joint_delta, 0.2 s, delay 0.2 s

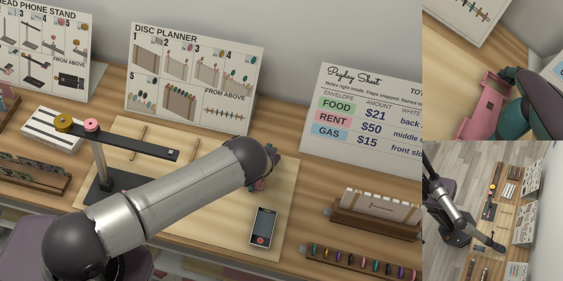R joints 40 94 22 59 -53 -3 11, 637 -242 17, 0 0 -100, 100 -8 0, 96, tips 16 -24 117, 22 118 117, 4 118 118, -12 118 115, -28 109 99. Torso joints 906. Base. Camera -233 -294 1359, 57 13 -81, 27 -96 3

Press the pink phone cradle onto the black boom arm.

R458347420661577462526500t499510504i499489505m500495502r500496502l500501499
